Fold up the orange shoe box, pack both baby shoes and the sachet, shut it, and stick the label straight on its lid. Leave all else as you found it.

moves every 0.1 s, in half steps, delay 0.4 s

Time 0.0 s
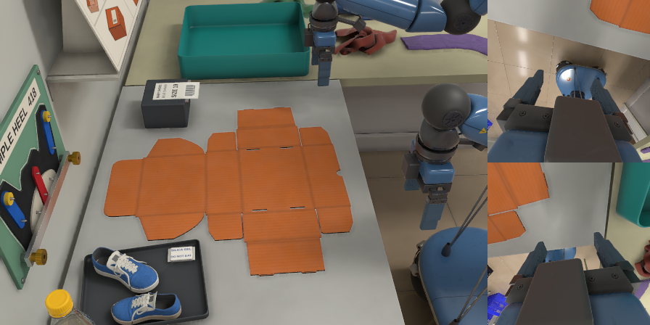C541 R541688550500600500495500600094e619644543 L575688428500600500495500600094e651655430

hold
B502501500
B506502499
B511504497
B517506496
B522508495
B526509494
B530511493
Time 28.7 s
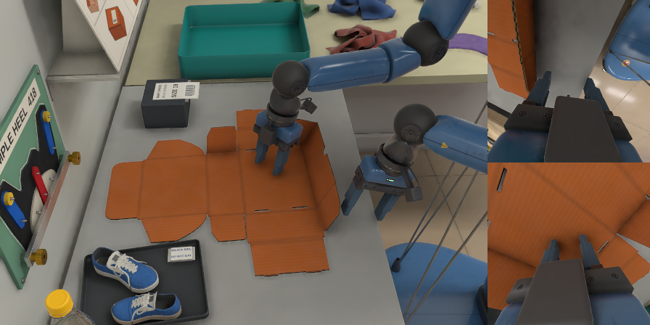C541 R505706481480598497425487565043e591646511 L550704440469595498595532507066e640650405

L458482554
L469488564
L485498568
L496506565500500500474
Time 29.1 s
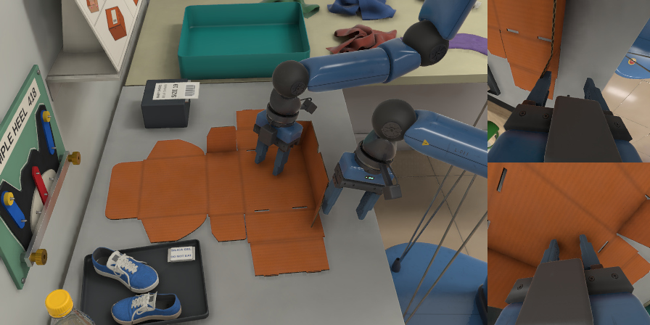C541 R505706481480598497425487565043e591646511 L539698437469595498595531507065e631652411

L500512548
L497514530
L495510514
hold
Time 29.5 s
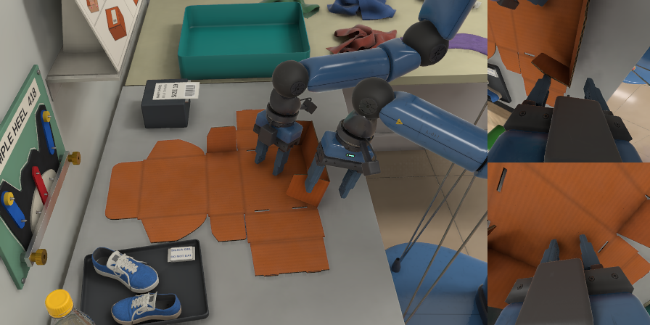C541 R505706481481598497425487565043e591646511 L533695450469595497595531507066e620653415

L496502501
L496502501502500499471
R504532507
hold
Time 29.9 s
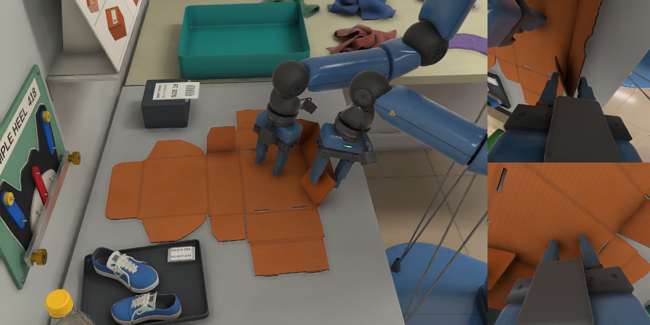C541 R505706481481598497425487565043e591646511 L533697457469595497595531507040e618653417

hold
hold
L498504501499500498497
L498504501499502498497
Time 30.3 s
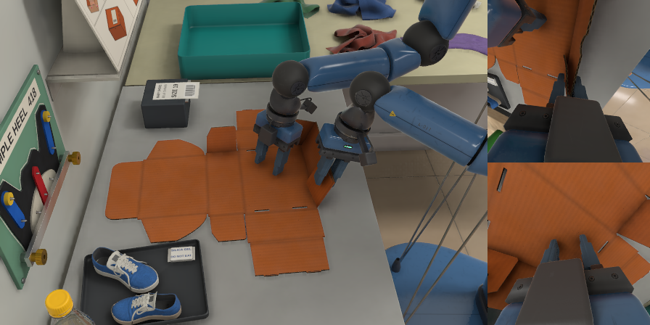C541 R505706481480598497425487565043e591646511 L533697458469595498595531507014e618653417

L498504501499502496500
hold
hold
L498504501499500498509
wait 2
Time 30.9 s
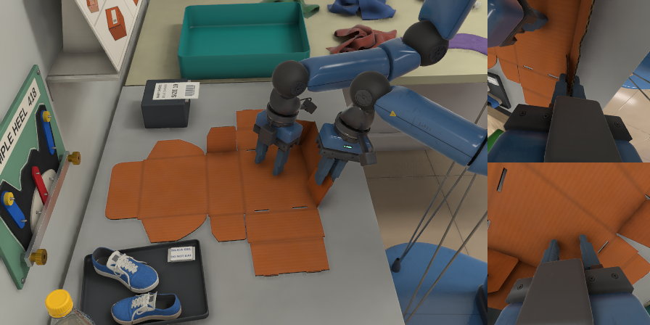C541 R505706481481598497425487565043e591646511 L533697458468595498595532507013e618653417

hold
hold
hold
hold
